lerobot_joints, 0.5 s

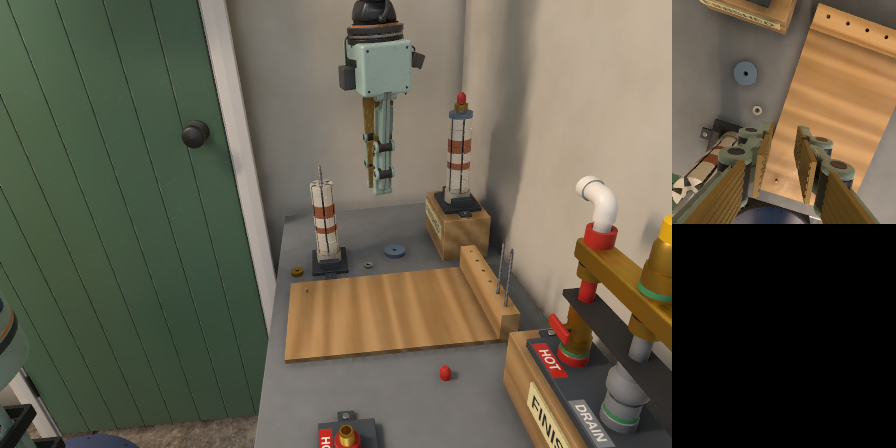R joints -11 47 97 2 37 0, 827 168 231, -1 2 -100, 18 -98 -2, 26. Torso joints 220. Base. Camera 737 -580 534, 0 89 -46, 100 -5 -9
{"j1.pos": -11.5, "j2.pos": 46.6, "j3.pos": 97.2, "j4.pos": 1.7, "j5.pos": 36.7, "j6.pos": -0.3, "grip.pos": 15, "t1.pos": 220.2, "forward.pos": 0.0, "left.pos": 0.0, "turn_left.pos": 0.0}

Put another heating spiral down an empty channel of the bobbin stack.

{"j1.pos": -6.4, "j2.pos": 51.2, "j3.pos": 86.8, "j4.pos": 0.7, "j5.pos": 41.8, "j6.pos": -40.8, "grip.pos": 15, "t1.pos": 220.3, "forward.pos": 0.0, "left.pos": 0.0, "turn_left.pos": 0.0}
